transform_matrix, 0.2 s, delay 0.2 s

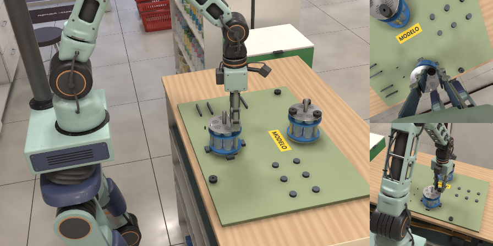R 455 -50 133, 0 0 -100, -23 -97 0, 30. Base. Camera 148 -1032 832, 13 82 -56, 98 -20 -7
matrix: 0.974 -0.228 0.003 0.455 -0.228 -0.974 -0.004 -0.050 0.004 0.004 -1.000 0.133; gripper: 0.030
base: 0.000 0.000 0.000

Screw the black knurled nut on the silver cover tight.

matrix: 0.973 -0.232 -0.002 0.454 -0.232 -0.973 -0.003 -0.050 -0.002 0.003 -1.000 0.133; gripper: 0.015
